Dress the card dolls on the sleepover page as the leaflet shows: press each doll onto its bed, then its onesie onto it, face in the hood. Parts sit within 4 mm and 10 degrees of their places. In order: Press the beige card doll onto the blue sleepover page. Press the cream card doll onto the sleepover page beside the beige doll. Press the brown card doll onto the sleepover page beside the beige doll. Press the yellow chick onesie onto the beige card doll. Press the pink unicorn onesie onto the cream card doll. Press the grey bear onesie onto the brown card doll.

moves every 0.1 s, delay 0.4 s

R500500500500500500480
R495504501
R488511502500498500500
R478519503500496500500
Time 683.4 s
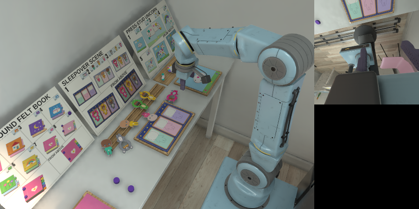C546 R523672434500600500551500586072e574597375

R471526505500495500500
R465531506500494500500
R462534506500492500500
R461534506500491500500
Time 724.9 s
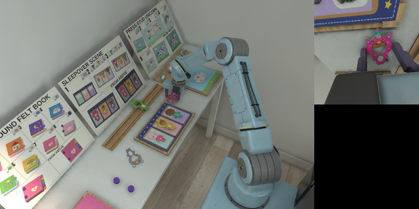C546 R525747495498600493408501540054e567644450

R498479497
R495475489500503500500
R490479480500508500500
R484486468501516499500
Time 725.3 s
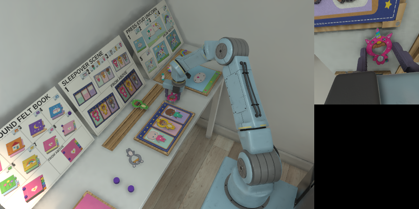C546 R525747495498600493408501540054e567644450

R481493461501524498500
R479497458501530497500
R479499458501534497500
R479500459501536497500
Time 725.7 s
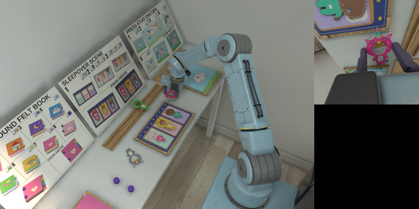C546 R522737489497600494412500548054e566637445

R481500462501535498500
R481500463502535498500
R481500462502536498500
R480500461502536498500
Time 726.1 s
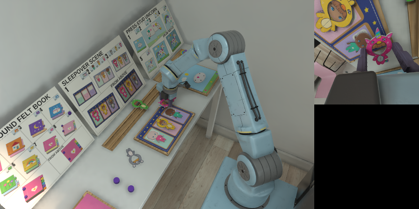C546 R512736471499600496443502582054e556628434

R480500461502536499500
R479501459502535499500
R479502458502534499500
R481507463502527499500
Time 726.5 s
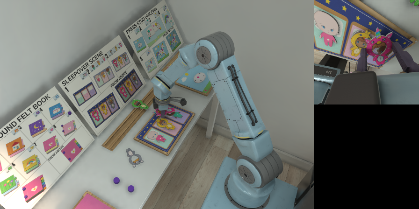C546 R504736454500600499493501600054e544623422

R485513469501520500500
R490514481500511500500
R495510490500505500500
R498505497
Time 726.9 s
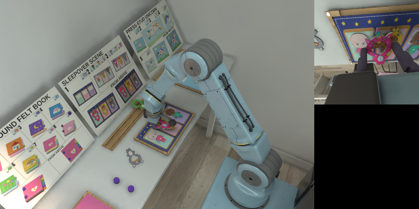C546 R493738435501600502546498589054e529620404

R500502499
hold
hold
hold
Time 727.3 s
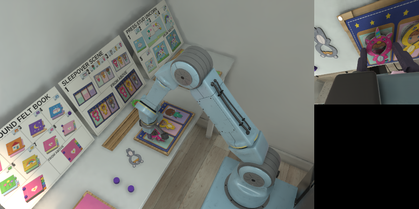C546 R490742429502600502556497583054e524622401

R500503499
R499507499500500501500
R499507499
R500505500
hold
R500501500500500500514
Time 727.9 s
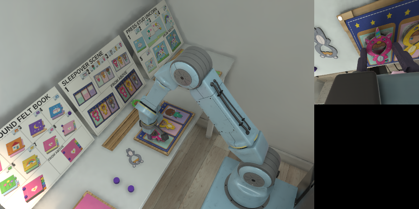C546 R490743429501600502556498583054e523623402

R500500500500500500507
hold
hold
hold
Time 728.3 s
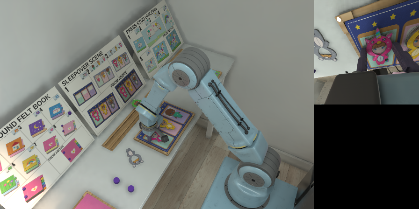C546 R490745429501600502556498583054e523624402

hold
R500496500
R501492500
R509491502499500500500
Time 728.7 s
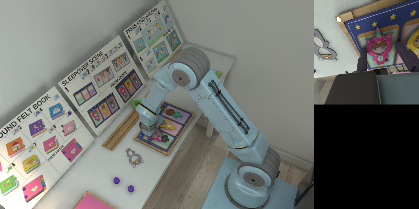C546 R490745429501600502556498583061e523624402

R518495505498500501460
R522499506498500501460
R519502505499500500460
R512502503500500500460
R504501501500500500470
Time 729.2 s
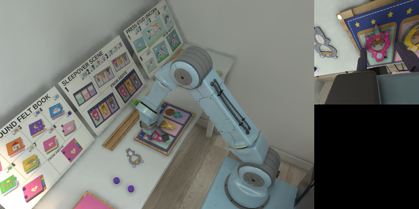C546 R491743429501600502556498583061e525622402

hold
R500500500500500500492
hold
R500501500
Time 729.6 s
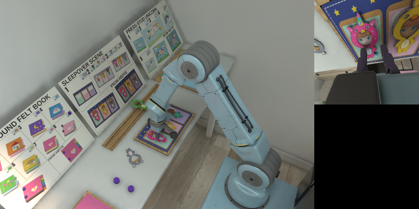C546 R499743431500600500556500583023e530620405

R499503500
R500505500
R500505500
R500504500
